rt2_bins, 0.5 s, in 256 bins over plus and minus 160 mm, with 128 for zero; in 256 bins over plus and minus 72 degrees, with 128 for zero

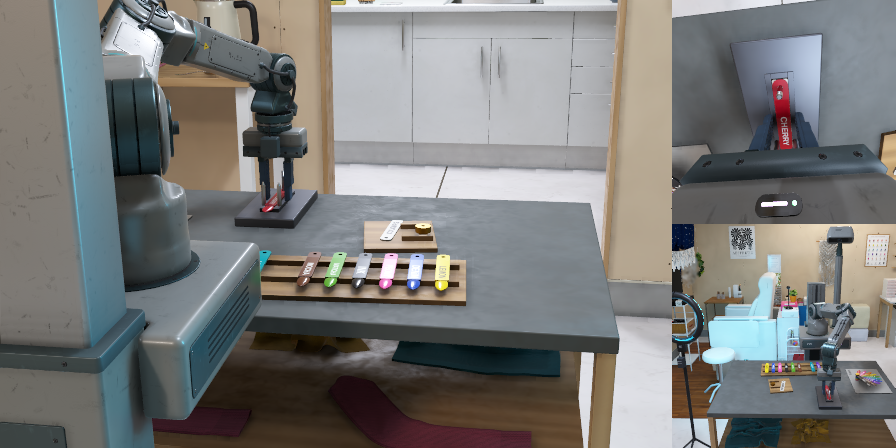R 728 -12 37, -1 0 -100, -2 -100 0, 31. Base. Camera -912 -427 508, 94 17 -30, 18 -98 -2

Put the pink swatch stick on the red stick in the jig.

0 116 118 171 128 128 128 183 128 128 128
